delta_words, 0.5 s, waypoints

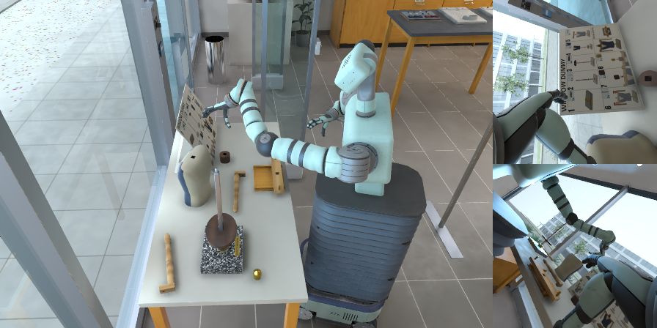R 326 1010 1440, -52 77 -38, -63 -64 -45, 81, tips 13 -31 89, 18 110 90, 3 111 91. L -138 855 1296, -30 86 -41, 77 -3 -64, 81, tips 13 31 89, 18 -110 89, 3 -111 91. Base. Camera 1142, -1 64 77, 100 1 0

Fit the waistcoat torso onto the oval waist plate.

R right 0t500500500i500500500m500500499 L left 60 down 27 near 60 tipaway 10 ccw 20 tipright 3t500500500m500500500 B500500500
